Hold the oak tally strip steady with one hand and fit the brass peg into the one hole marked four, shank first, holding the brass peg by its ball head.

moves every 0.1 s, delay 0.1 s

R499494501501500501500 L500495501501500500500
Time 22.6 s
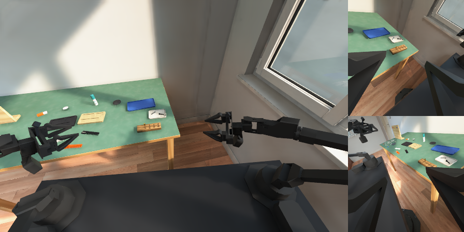C544 R530616344409535523522493597066 L402605333558540570578497437066

R496495504505498500500 L501498505501501501500
R492498509511494498492 L503502512500503502500
R483503521525487493500 L508511525498507504500
R473507537539480488493 L513521540496511508500
R465512548551474484500 L518529553496514511500
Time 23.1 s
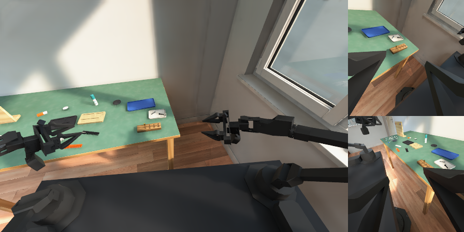C544 R527619348410538520508469595051 L404609339561545566574498433066

R460515553556470483494 L520532560496515513500
R458518553557467482500 L521534564495515513500
R458520553557465482494 L521535565495515513500
R458521553557463483500 L522537565495515513500
R458521553557462483494 L523537563495515513500
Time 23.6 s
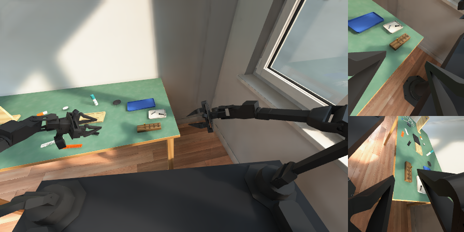C544 R512629367414549512458418538039 L411625362563561548558503419066

R458522553556461483500 L524539562495516512500
R457522552555460483500 L524539561495516512500
R454524551555459482500 L524541560496516512500
R452526548554457482500 L525542557496517513500
R451527543552456482500 L527543553496517513500
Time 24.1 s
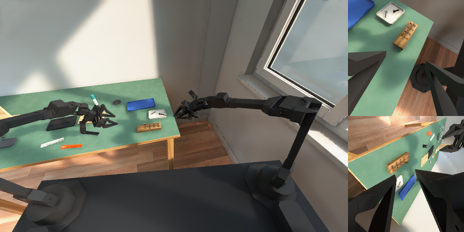C544 R496642387424564508441437449033 L419644384559576528540503408066

R451527537549456483500 L529543549496516512500
R456524531543460484500 L529540541496514511500
R462520523536465487500 L527535533497512509500
R471513515528473490500 L523526523498510507500
R478506509520481494500 L518516515500507504500
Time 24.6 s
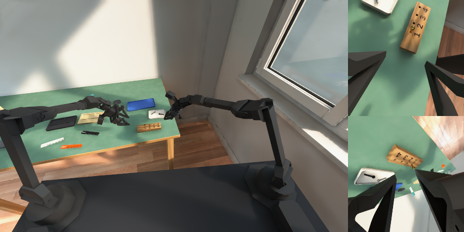C544 R481657399437577509476491403033 L429663399550586511521500402066

R485498506513488497500 L513506510501504502500
R489492504
L506494506502501500500
hold
hold
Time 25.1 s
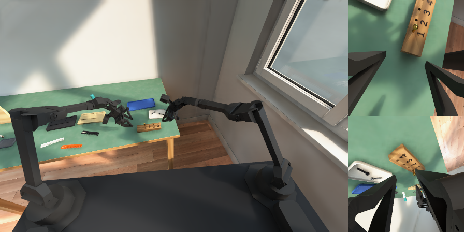C544 R479659400439578509483498401033 L431666400549587509519499402066

L506496503502501500500
L509503499503502501500
L514510497504504502500
L520517494505506503500
L524519495505506503500
L526518500505505501500
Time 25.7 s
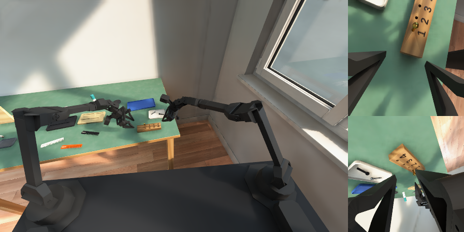C544 R479659400439578509483498401033 L434670399547588509515502401066

L523514503
L519512505
L515506507
L512502507503501499495
L509498507
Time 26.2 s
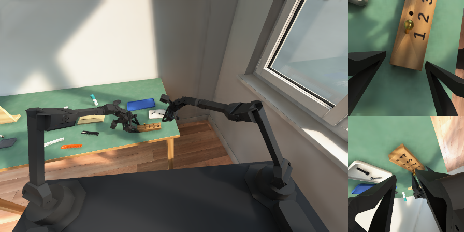C544 R479659400439578509483498401033 L440679398546589509512504401066

L508494506503501499460
L507493506503501499460
L506493505503501499490
R493490499503499502500 L514491501503499499490
R491495495504499501497 L526488495503495500490
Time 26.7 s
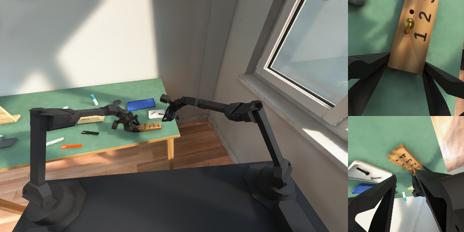C544 R479659400439578509483498401033 L441680399546588509512504401050

R483500492506498501500 L541490490502492500500
R474505488509497500500 L554494486502491500500
R471507488510496500500 L559496485502492500500
R473502492509496501500 L556496485502493500500
R480495497507497502500 L545496488502496499500
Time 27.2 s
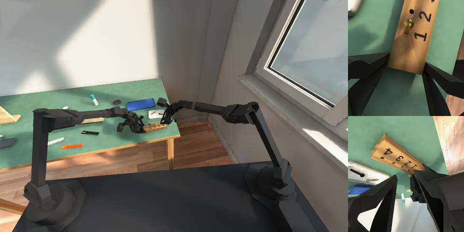C544 R474664397440579513486506401030 L454679396543589516526504404050

hold
L515496497
hold
R494485504502500503497
R491488505
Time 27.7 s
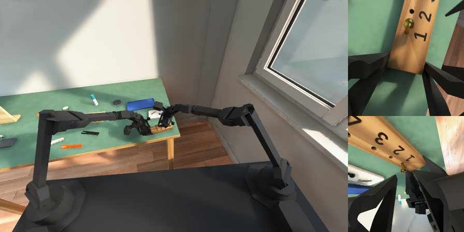C544 R471666396440579515488509401028 L461679393543589518529505404050

R488493506502500503497
R485497507
R482499508
R481498507
R482496506
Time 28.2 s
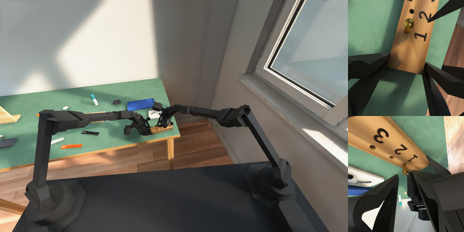C544 R468670398440579515488509401025 L461679393543589518529505404050

R484493504
R487491503501500502496
R489489502
R491487501502499503479
R492486500502499503500
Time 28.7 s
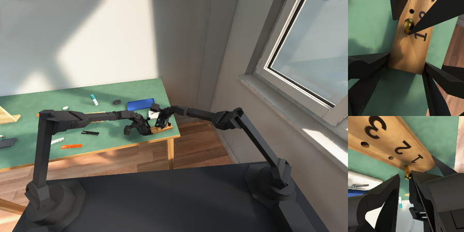C544 R465672398441579514488509401011 L461679394543589518530505405050

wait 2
R493478505503500504500
R493471507504501505500
R493467508504501506500
R493463508
R494460509
R495456509
R496451508504500506500
R497447507
R496446508
R495449508
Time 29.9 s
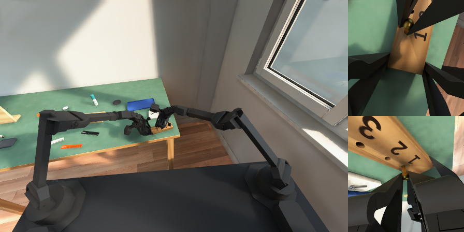C544 R466670398441580513489509401010 L462679393543589518530505405050

hold
hold
R497470507
R499472507
R511467511
R526461516
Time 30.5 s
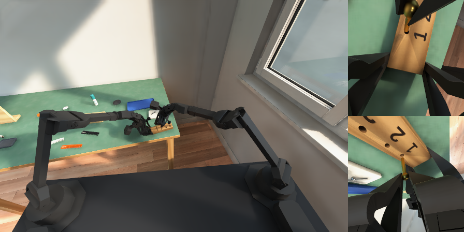C544 R466667398440579514489509401010 L462679393543589518530505405050

R540458521
R547460526504502504500
R546469524
R539479519
R527491512502501503500
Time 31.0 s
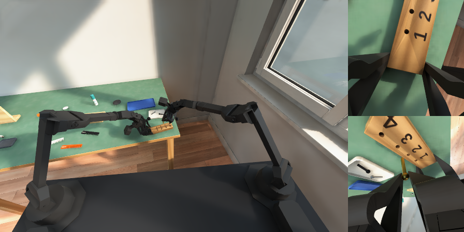C544 R481663404440579515489511401010 L462679393543589518530505405050

R516499507500501502500
R507497504
hold
hold
R499488504
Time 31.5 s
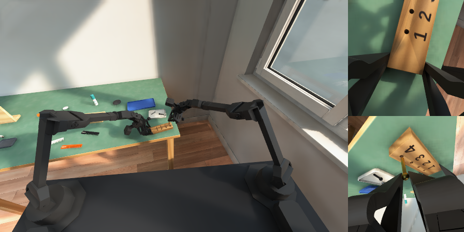C544 R487667405440579514489509401010 L462679393543589518530505405050

hold
R496487503
R494488503503500502500
R495490503
R495493504
R496495504
R497496505502501501500
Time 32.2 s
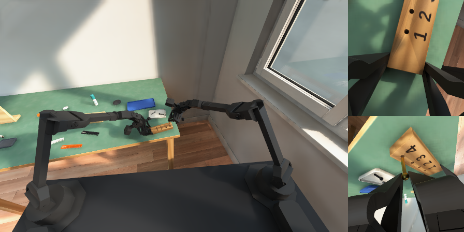C544 R487668406440579515489510401010 L462679393543589518530505405050

R497496502501500501500
R497497499500499500500
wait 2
R495482502502500502500
R493470504504500504500
R492466504505500505500
R492467503504499505500
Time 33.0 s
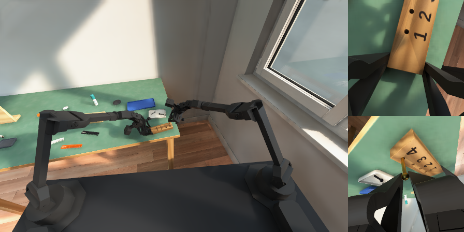C544 R487668406441579515489510401010 L462679393543589518530505405050

R493477503503499504500
R494489503502500502500
R496493505
R496495506503501502500
R496495503502500501500
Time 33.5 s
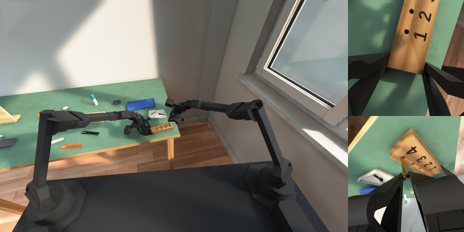C544 R487668406440579515489510401010 L462679393543589518530505405050

R496495499501499501500
R496495497
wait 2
R495481500502499503500
R494470502504500504500
R494467502504499504500
R494468501503499504500
R495479501502499503500
R496491502501500502500
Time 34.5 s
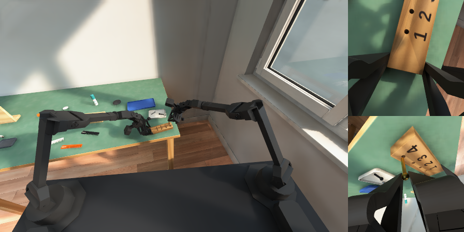C544 R487668406440579515489510401010 L462679393543589518530505405050

R497494505
R497496506502501501500
R497496504502500501500
R497494501501500501500
R497494500
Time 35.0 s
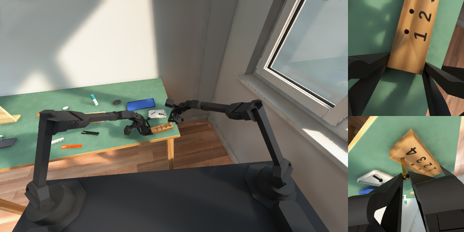C544 R487669406440579514489510401010 L462679393543589518530505405050

hold
hold
R497495501
hold
R497497501
R497498500501499500500
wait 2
R499495503501500501500
R500490505
R500491506501501502500
R500494506
R499497504501501501500
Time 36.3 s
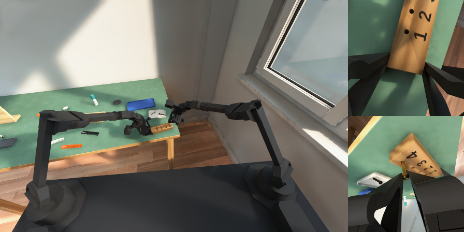C544 R487670405441580514490510401010 L462679393543589518529505405050

R497500502
R497502501501500500500
R498503501
hold
R497497501
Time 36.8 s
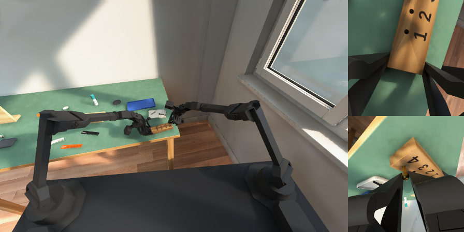C544 R487672406442580514489510401010 L462679393543589518530505405050

R496491503502500502500
R495484506503501503500
R495482506
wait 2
R495480506503501504519
R495477506504500504500
R498472506
R502466505
R507459504
